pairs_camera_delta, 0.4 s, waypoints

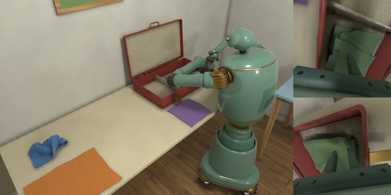R 486 -223 1916, -22 58 78, 62 71 -35, 28. L 346 -149 1822, -23 58 78, -61 -71 35, 28. Base. Camera 1037, -4 -82 -57

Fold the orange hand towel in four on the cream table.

R: position x=+4 y=-43 z=-30 rotation rx=-2.7 ry=+1.8 rz=-1.6 grip=+9 | L: position x=-6 y=-35 z=-37 rotation rx=-2.5 ry=+1.2 rz=-1.5 grip=+8 | base forward=+0 left=+0 turn_left=+0.0
